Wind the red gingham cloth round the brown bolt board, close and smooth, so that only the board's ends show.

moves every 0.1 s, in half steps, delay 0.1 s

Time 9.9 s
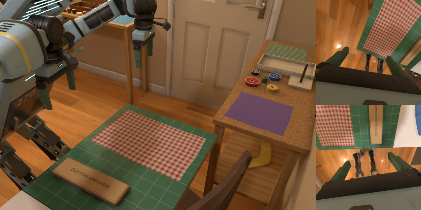C534 R428612422499600500468500405110e398569352 L488608488500600499468499405110e463569559

hold
B501502499
B502506496
B504512492
B506518488
B508523484
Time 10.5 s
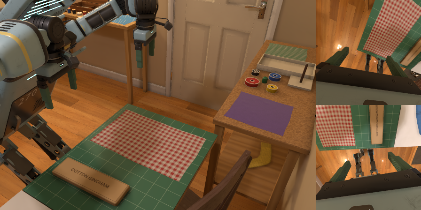C534 R429612423499600500467500406110e398569353 L491608489500600499467499406110e466569560

B509528481
B510531480
B511533478
B512534477
B512535476
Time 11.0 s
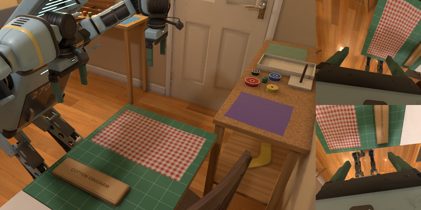C534 R435612432499600500460500409110e399569363 L502608492500600499460499408110e481569564

B512534477
B511532478
B510530480
B509526482
B507521485
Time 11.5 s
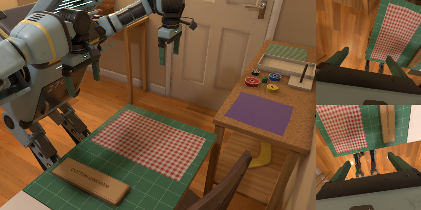C534 R443612440499600500452500412110e401569375 L514608494500600499452499412110e500569568

B505516489
B503510493
B501505497
hold
hold
